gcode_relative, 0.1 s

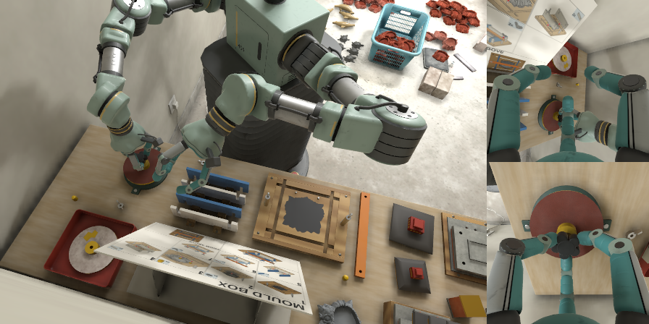R 559 78 78, -2 2 -100, 99 15 -1, 30, tips 0 -23 145, 20 11 145, -21 10 145. L 536 293 271, 82 0 -57, 57 -1 82, 52, tips 0 34 147, 30 -17 147, -29 -17 147. Base. Camera 595 621 856, -31 -39 -86, -81 58 3

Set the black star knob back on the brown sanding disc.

T1 G91 G1 X0.0 Y0.0 Z0.0 A0.1 B0.1 C-6.6 S15.5
T2 G91 G1 X0.0 Y0.0 Z0.0 A0.0 B0.0 C0.0 S51.9
